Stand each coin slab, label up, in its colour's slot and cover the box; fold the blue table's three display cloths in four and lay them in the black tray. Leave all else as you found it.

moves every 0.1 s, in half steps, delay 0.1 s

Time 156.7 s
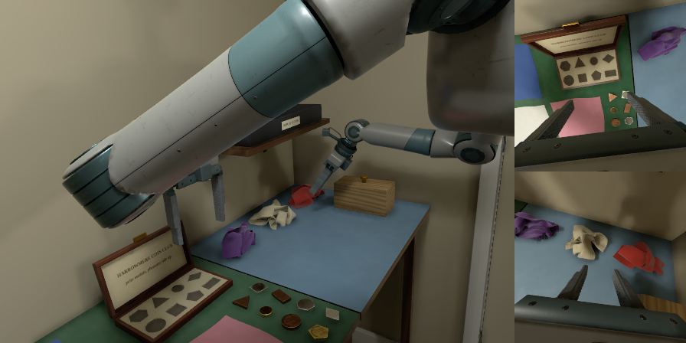C517 R543620567449582527547500588060e644567496 L459597449500600500560500580128e452536364

R423496472500488500500 L473498440500488500500 B499500477
R425496473502488499500 L475498441500488500500 B500500477
R428498474500488500500 L476498443500488500500 B499500478
R429498476500490500500 L477498445500490500500e489482449 B499500479
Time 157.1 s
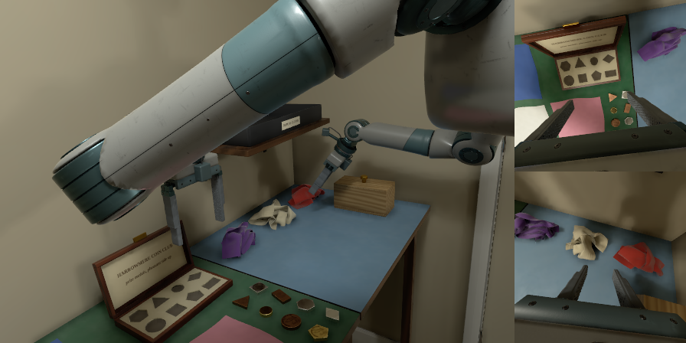C517 R543620567449582528547499588060e643567494 L459597449500600500560500580128e449534364

R433498476500490500500 L477498447500490500500 B499500480
R437496475500490500500 L478496448500490500500 B500500481
R442498477500490500500 L480498454500490500500 B500500482
R445498480501492502500 L482498458500492500500 B500500484
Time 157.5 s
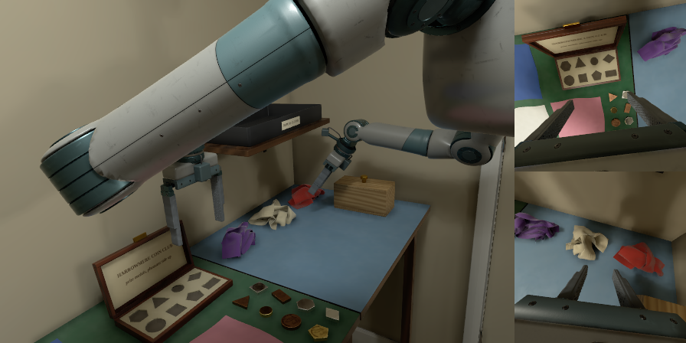C517 R542620567449582527547500588060e641567492 L459597448500600500560500580128e446531364

R451498485501492502500 L485498461500492500500 B499500486
R457496484 L488498464500494500500 B499500487
R465496486500494500500 L490498468500494500500 B500500489
R469498486500494500500 L492498473 B500500491
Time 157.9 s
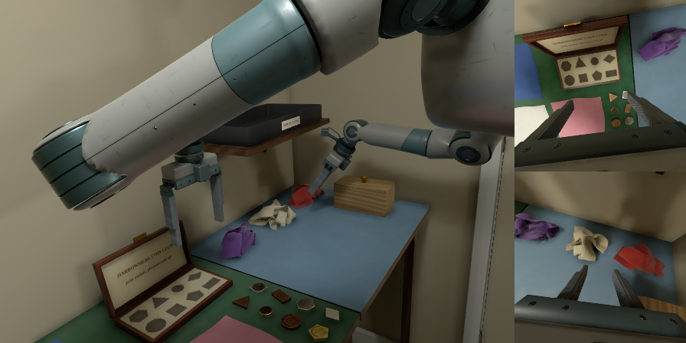C517 R542620567449582528547500588060e640566491 L459597448500600500560500580128e445529364

R476498492 L491498482498496501500 B500500493
R483498494 L495498487 B500500495
R490498495500498500500 L498498490500498500500 B500500497
hold
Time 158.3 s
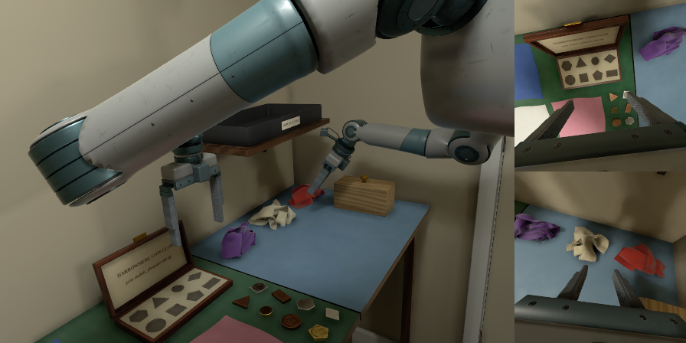C517 R541620567449582527547500588060e638565491 L458597448500600500560500580128e444527364

hold
hold
hold
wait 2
R502496499 L504496499
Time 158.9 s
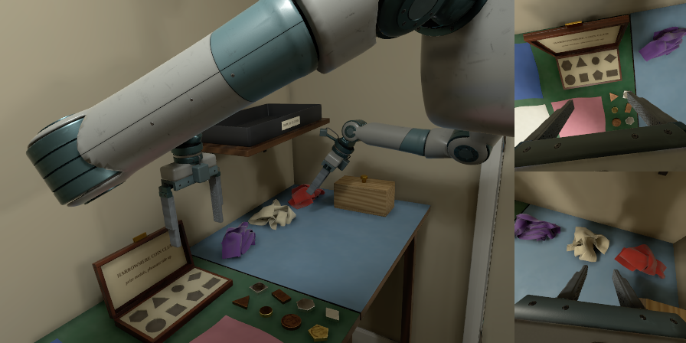C517 R541620567449582527546500589060e638565491 L458597447500600500560500580128e443527363

Re498508505 Le498510505
Re498518507 Le496516506
Re501526508 L502496499e494522507
Re502528510 Le494524507
R504496499e501532513 Le494528507
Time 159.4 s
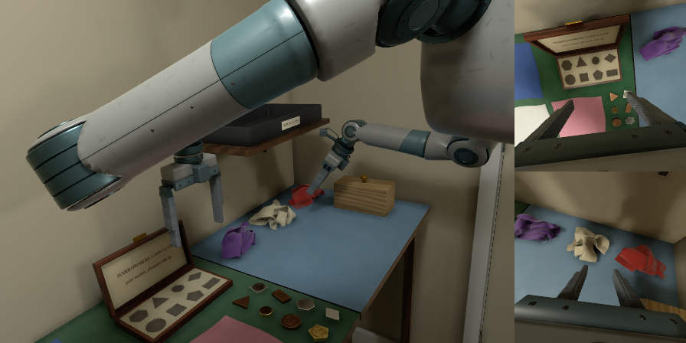C517 R540620567449582527546499589060e638568491 L458597447500600500560500580128e443529363

Re501536513 Le492530507
Re499538515 Le493534509
Re499538515 Le493534509
Re498538516 Le493534509
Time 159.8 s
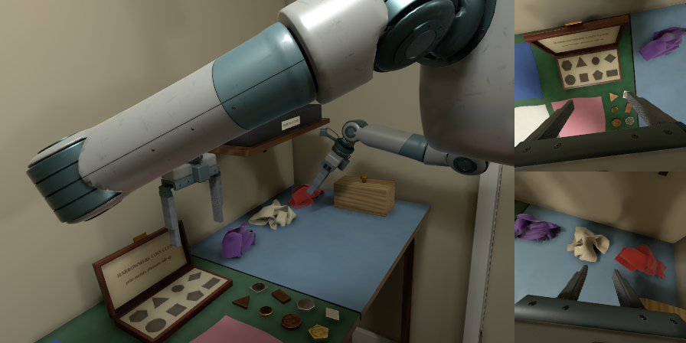C517 R541620567449582527546499589060e639574493 L458597447500600500559500580128e442534364

Re498538516 Le494534511
R502498499e496538517 Le494534511
Re495536515 Le494534511
Re495532515 Le494530511
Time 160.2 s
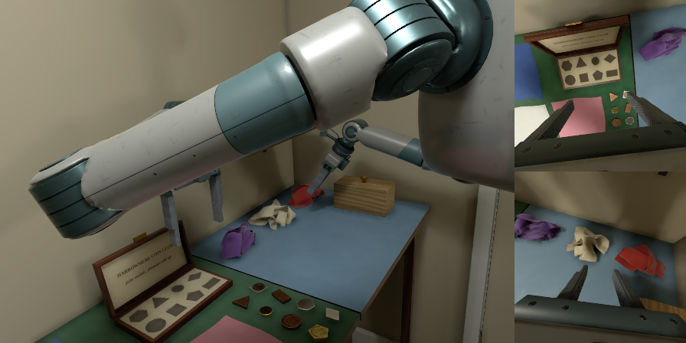C517 R541620567449582527546499589060e640581495 L458597447500600500560500580128e440539365

Re494526513 L504498499e495528510
R502500499e495520510 L504500499e497524510
Re495516508 Le497518510
hold
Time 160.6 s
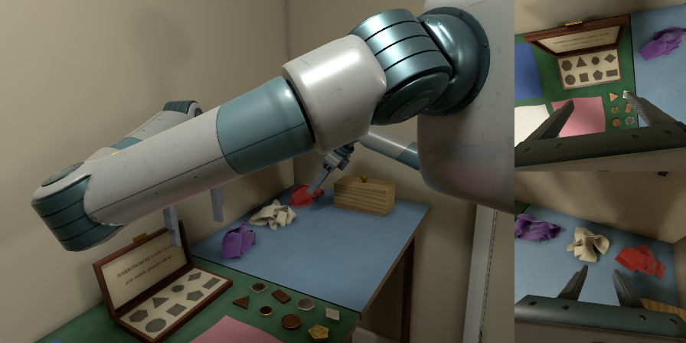C517 R540620567449582527546500589060e640586497 L458597447500600500559500580128e439544366

hold
hold
hold
R490510506500498500497
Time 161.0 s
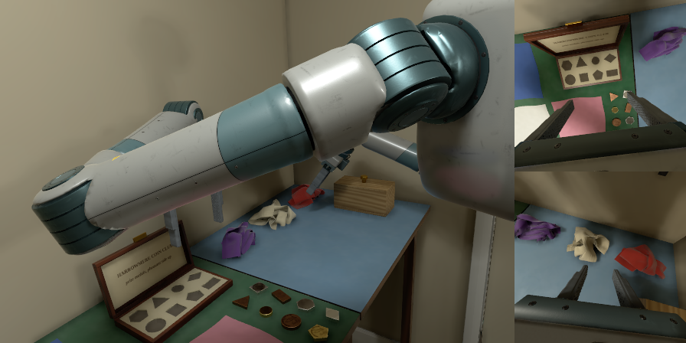C517 R540620567449582527546500589060e640588498 L458597447500600500560500580128e439545366

R474522516499494498490
R451540529499490498500
R436552540499488498492
R425560546499486498500
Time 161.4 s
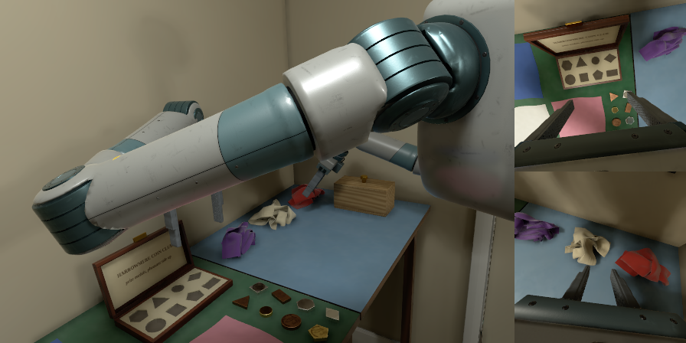C517 R535625570449582524543500590041e635586499 L458597447500600500559500580128e439545366

R423562545499486496494 L502498499
R430556540499486496500
R439550536499490498500
R449544530501492497500
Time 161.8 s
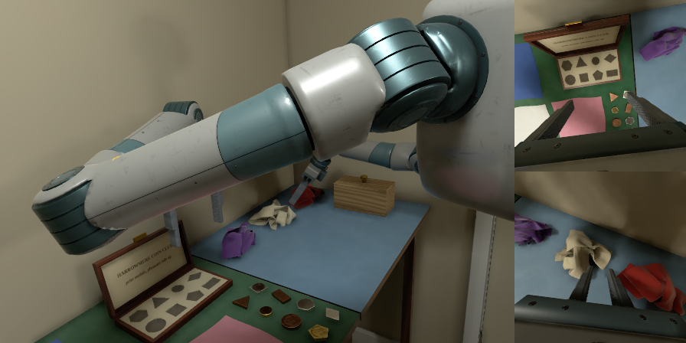C517 R522635578448584519535501594036e618577503 L458597447500600500560500580128e439545366

R457540523502496499500
R467532515
R479522506
R489512500
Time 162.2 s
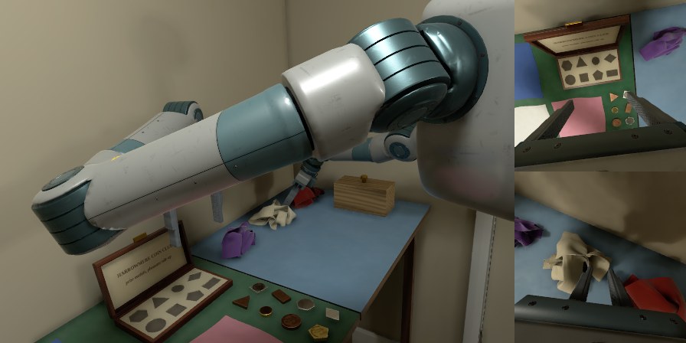C517 R514642583448584517532500595036e601564505 L458597447500600500560500580128e439545366

hold
hold
hold
hold
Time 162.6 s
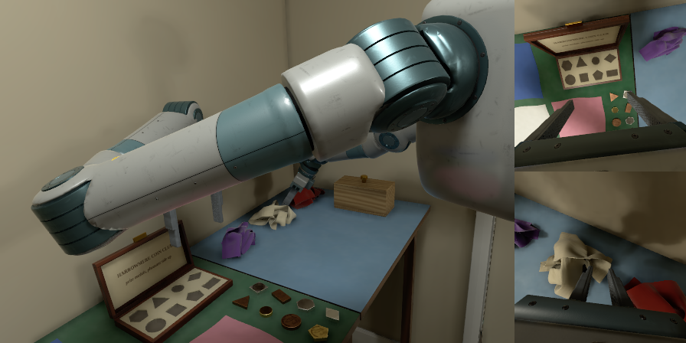C517 R513644583448584518532500595036e594557506 L458597447500600500560500580128e439545366

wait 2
R505496496501502502500e504506500
R507496495502504506500e525534497
R509498495503506507500e539554491
R508498493504506511500
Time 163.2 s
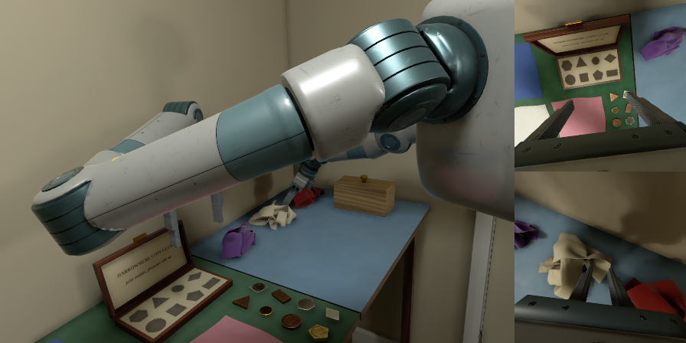C517 R513644584448583519533500594036e596559506 L458597447500600500560500580128e439545366

R507496495506508515500
R505496496506508515500
R505496496506508515500
R503496497506508515500
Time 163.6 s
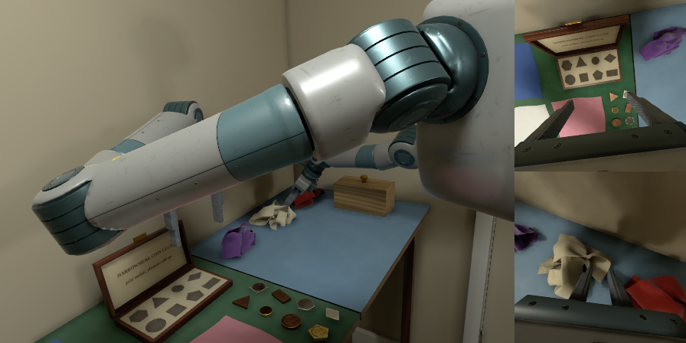C517 R513644583443579523537499593036e605570503 L458597447500600500560500580128e439545366

R504500499505508513500
R504502499504506509500
R504504499
R504504499
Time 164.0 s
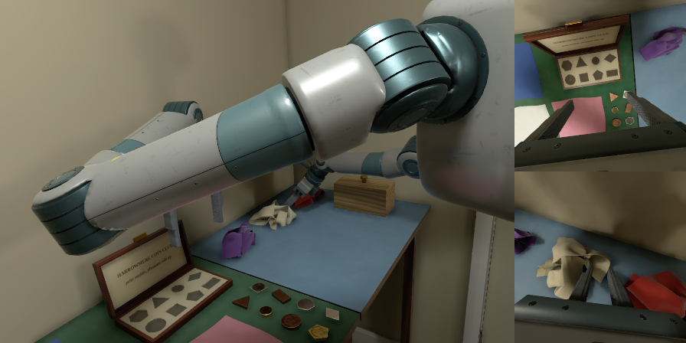C517 R514644583439574528542500591036e609577500 L458597447500600500559500580128e439545366

hold
hold
R503498497
hold
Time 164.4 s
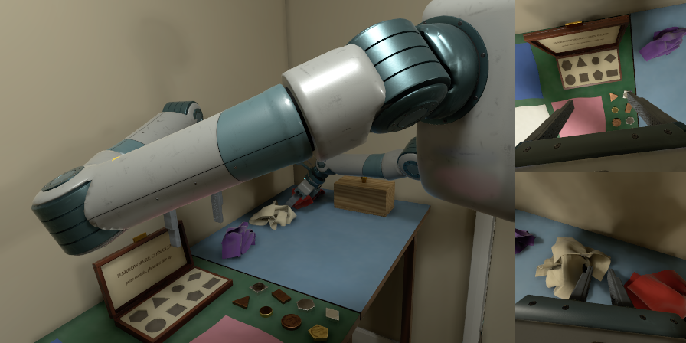C517 R514645583438573529542500591036e609577500 L458597447500600500560500580128e439545366

hold
hold
hold
R506498500
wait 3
R506498498500500500495
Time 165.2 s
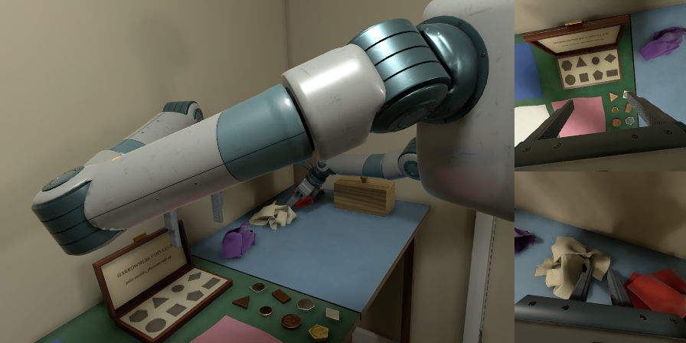C517 R514645583438573529542500591036e609577500 L458597447500600500560500580128e439545366

hold
hold
hold
R501498497500500500494
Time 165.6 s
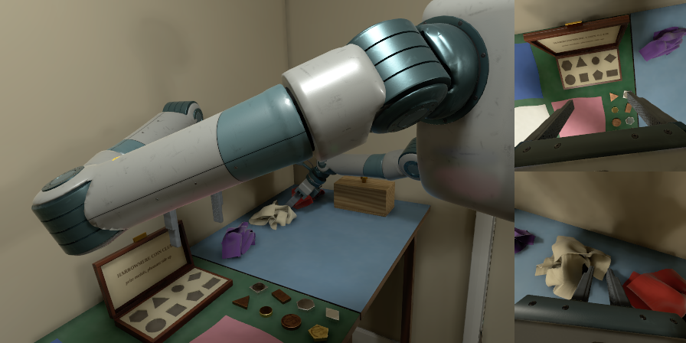C517 R514645583438573529542500591031e610577500 L458597447500600500559500580128e439545366

hold
R501498497500500500493
hold
hold
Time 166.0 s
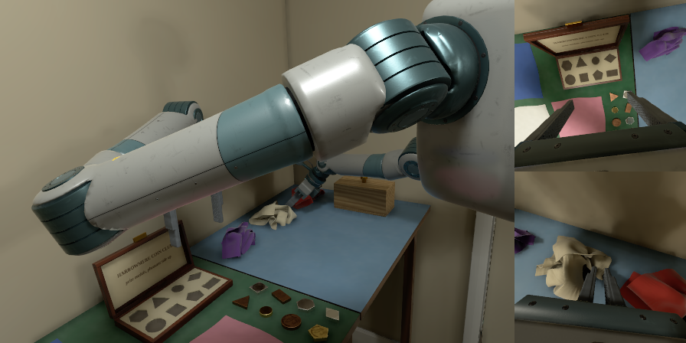C517 R514645583438573529542500591018e609577500 L458597447500600500560500580128e439545366

hold
R504498499501500502495
hold
hold
R504498499500500500500
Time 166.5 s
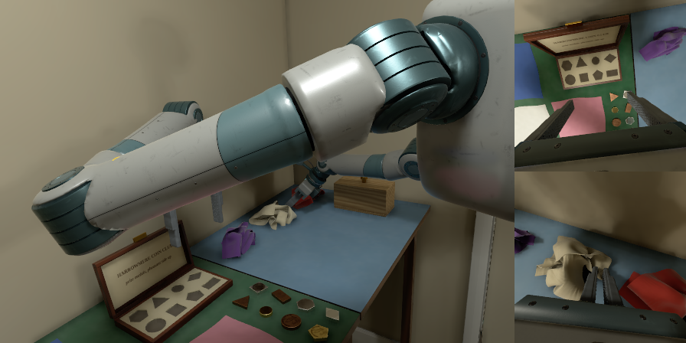C517 R514645583438573529542500591013e610577500 L458597447500600500559500580128e439545366

hold
R503498497500500500493
R503498497500500500493
R503498497500500500495
hold
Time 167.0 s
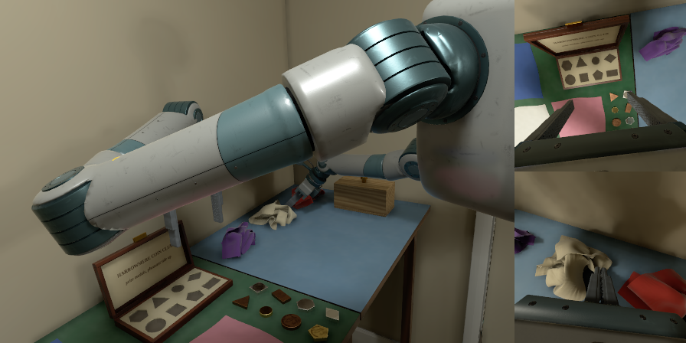C517 R514645583438573529542500591003e610577500 L458597447500600500560500580128e439545366

hold
hold
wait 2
R506494498 L519504505506504504494
R507488497 L537510512510508509482
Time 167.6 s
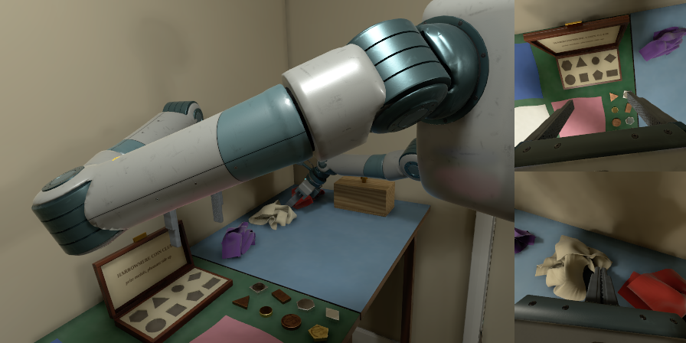C517 R514645583438573529542500591002e610578500 L458597447500600500560500580126e439545366

R512480498 L561522519517514515500
R516474498 L578528526522520519489
R523474498500504500500 L591532531527524520500
R530474499500506500500 L595532534528524522488
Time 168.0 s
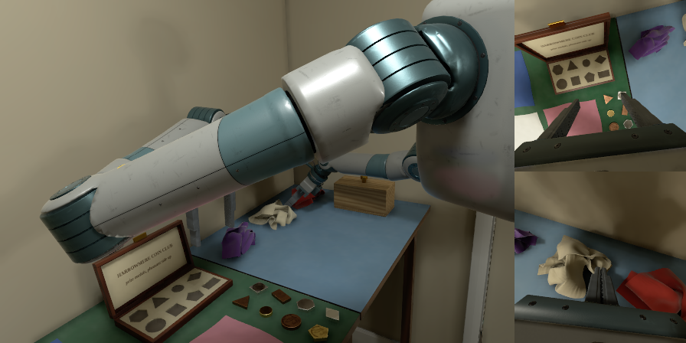C517 R516643583438573529542500591002e613579500 L468601451492599511567497575099e440549367

R532478500500506500500 L593532541529524521500
R535480502500506500500 L589532547528524522489
R536480503500508500500 L585532559528524522500
R535480502500508500500 L582532569527522520492
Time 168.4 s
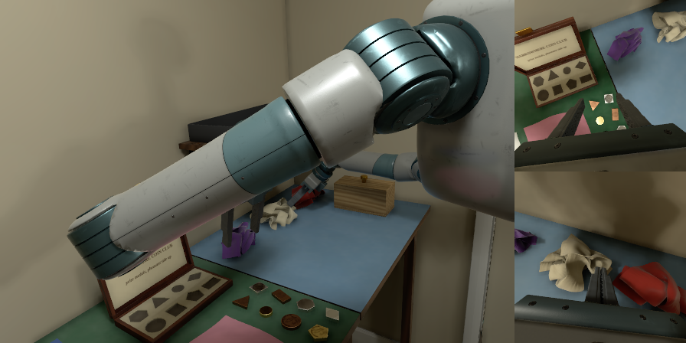C517 R521639583440573531546499589002e619582499 L484607458482594529577495563076e445558371

R535482502501508502500 L578532581524520519500
R534480504501508502500 L574534592524518517492
R529484502 L567532601521518516500e548552576
R522488502500504500500 L561532607521518516492e550544575
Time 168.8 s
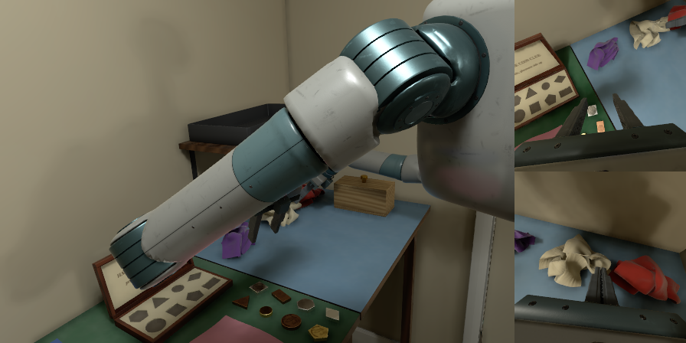C517 R527636584441573534550500587002e624585498 L497613472477587544585495553060e453570381

R513492501 L555530610518516514500e548536574
R506494500 L553530610518516514493e551534570
L549528612518516514500e549530567
L546528613518516514495e548526563
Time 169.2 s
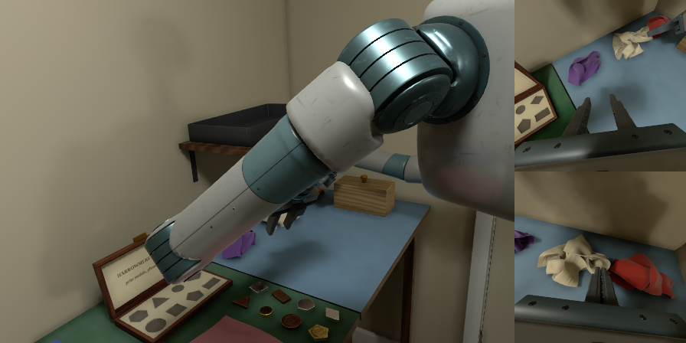C517 R529635584441573535551500586002e627586498 L506619491475579556590497544045e462577394

L534526611518514512500e545518560
L523524605514512509500e539510556
L511520596e533504554
L503518587505504502500e529498553
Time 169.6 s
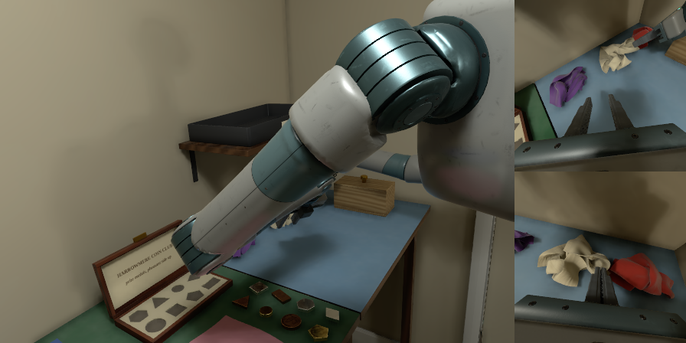C517 R529635584441573535551500586002e627586498 L513624510474572565593500537040e470581405

L495516581e526494552
L490514579e523490549
L485512579e523488549
L485512577e524486551
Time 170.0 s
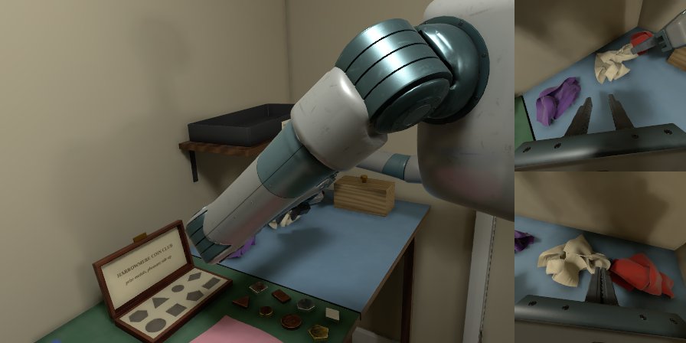C517 R529635584441573535551500586002e627586498 L512627525474571566593500536040e475581413

L485512577
L484510575
L486510563
L489506549
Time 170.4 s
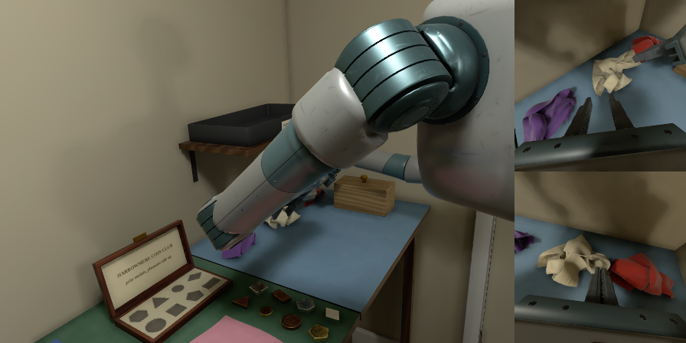C517 R529635584441573535551500586002e627586498 L509630538475571566593500536040e479578422

L494502528
R501496497500502500500
hold
hold
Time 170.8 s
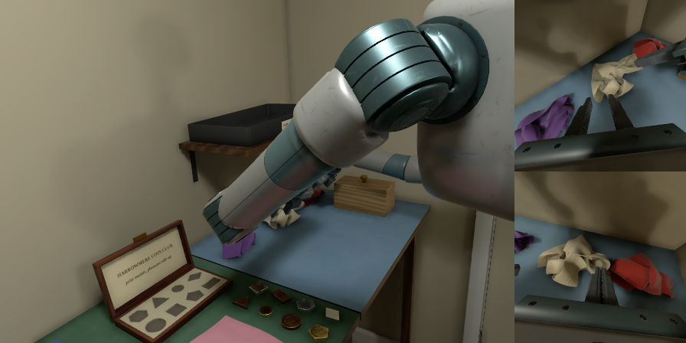C517 R529635584441573535551500586002e627586498 L508630543475571566593500536040e482577426

hold
R501498497
hold
hold
R499498498 L503496497
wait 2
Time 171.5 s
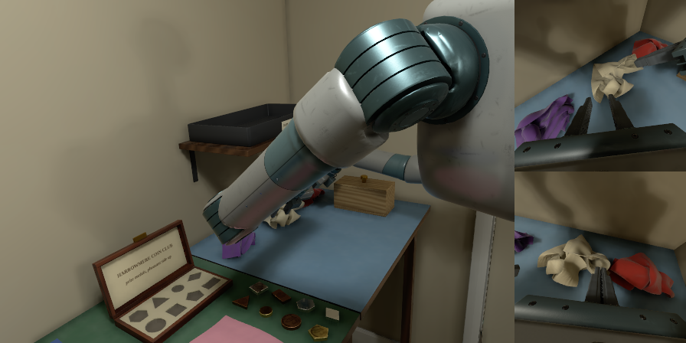C517 R529635584442573535551500586002e627586498 L508630543475571566593500536040e482578426

hold
L496498506503506501500
L491498516507512502497
L486498531512522504500
L484498543517530504500e477482496
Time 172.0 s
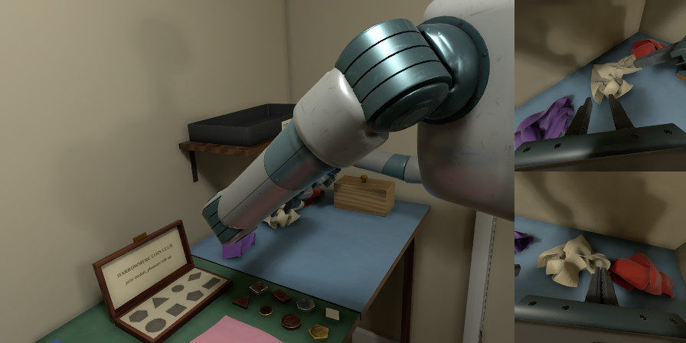C517 R529635584441573535551500586002e627586498 L508630544476570568594500533037e481577425

L481498550519534504500
L481498552519534504500
L484498553514528503500
L489500554510518503500
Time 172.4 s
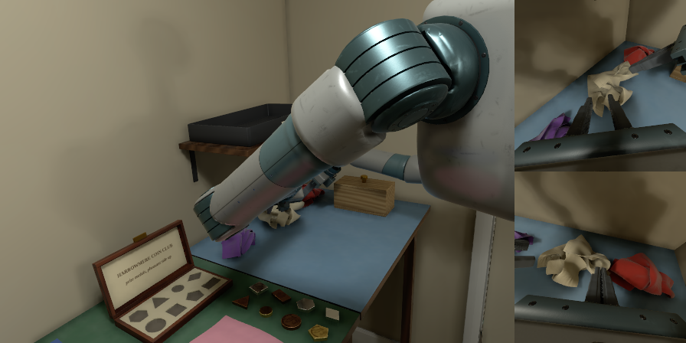C517 R529635584442573535551500586002e627586498 L505630553488562577599500516037e478574425

L493502559505510502500
R501498497 L495502560
L496502551
L498500539
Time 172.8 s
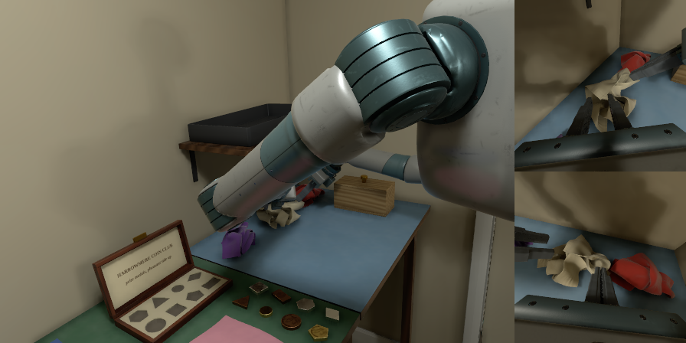C517 R529635584442573535551500586002e627586498 L503631563494559581600500507037e480572430

L500500522
hold
L500498500
hold
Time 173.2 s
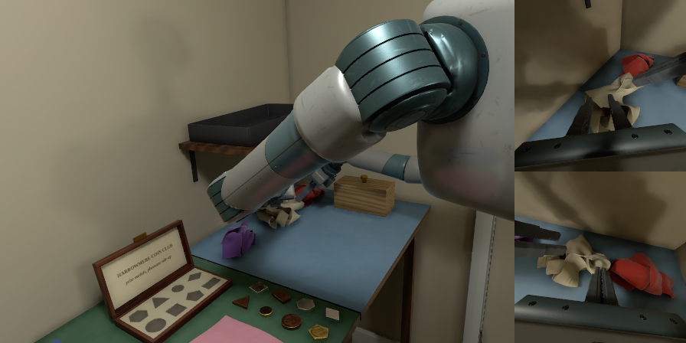C517 R529635584441573535551500586002e627586498 L503632568494559581600501507037e484570435

hold
L501500504
L501502508499502498500
L502506516497502499500
L500508522497502499500
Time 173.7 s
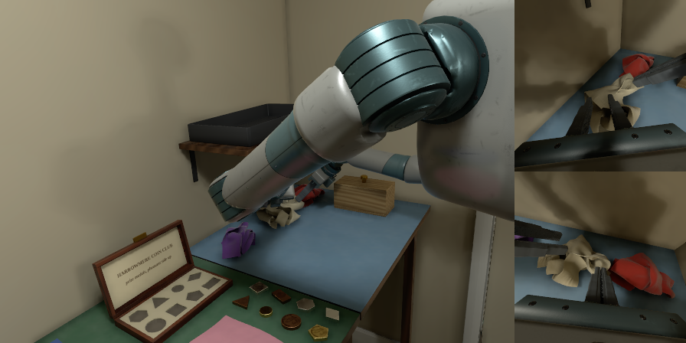C517 R529635584442573535551500586002e627586498 L503632569494559581600500507037e485570436

L500510522498502501500
L499510513
L501512508
L499514503
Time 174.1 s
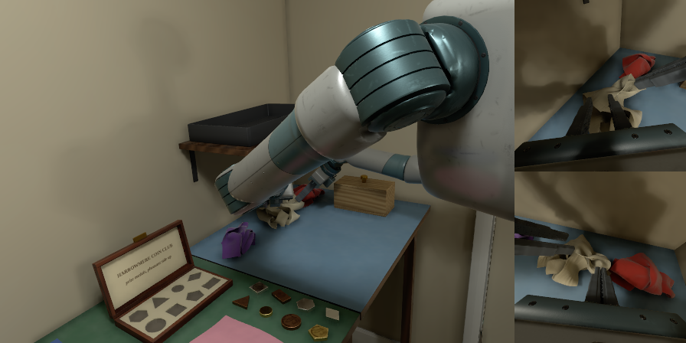C517 R529635584442573535551500586002e627586498 L503634573495560580600500506037e488568440

L503512501
L502510499
L502504499500500500497
L499500498500500500496
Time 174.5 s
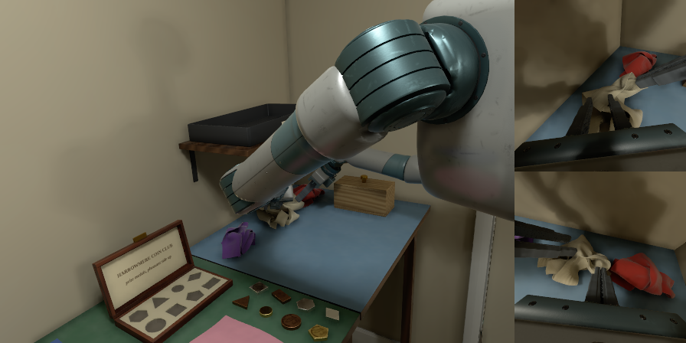C517 R529635584441573535551500586002e627586498 L503637574495560580600500506037e490568441

L501498497
L501498497500500500503
hold
hold
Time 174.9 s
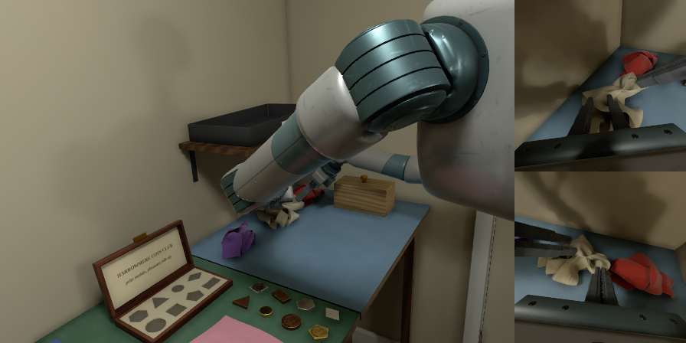C517 R529635584441573535551500586002e627586498 L503637574495560580600500506036e491568441

hold
hold
L500496496500500500493
hold
hold
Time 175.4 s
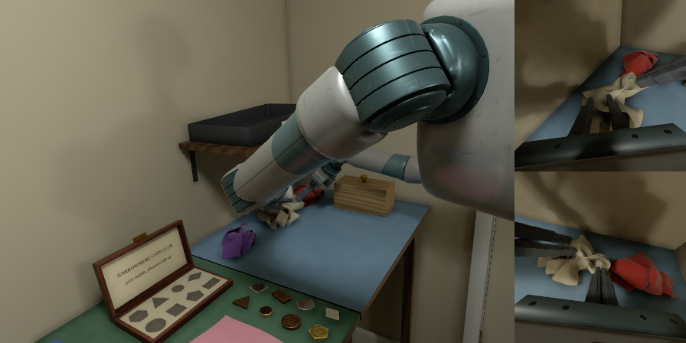C517 R529635584441573535551500586002e627586498 L503637574495560580600500506029e491568441

hold
L501498497500500500495
hold
hold
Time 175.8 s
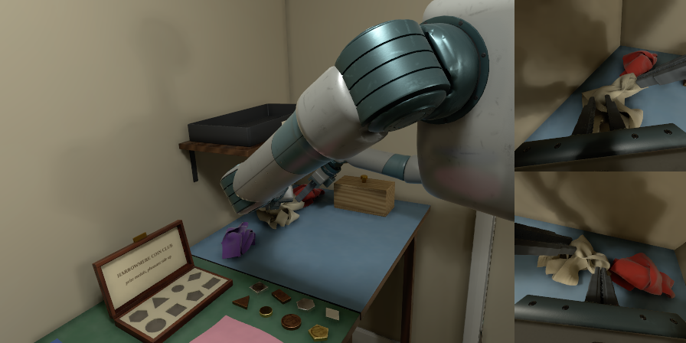C517 R529635584441573535551500586002e627586498 L503637574495560580600500506024e491568441

hold
L501496497500500500494
hold
hold
L500498496
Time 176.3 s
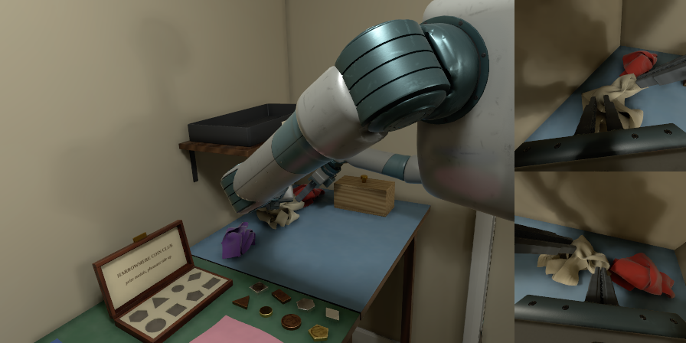C517 R529635584441573535551500586002e627586498 L503637574495560580600500506018e491568441

L500498496500500500494
hold
hold
hold
L501498497500500500494
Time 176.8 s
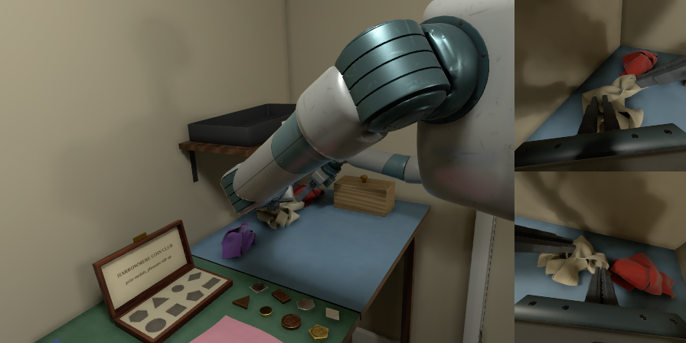C517 R529635584441573535551500586002e627586498 L503637574495560580600500506012e491568441

L501498497500500500494
L501496497502500499495
hold
hold
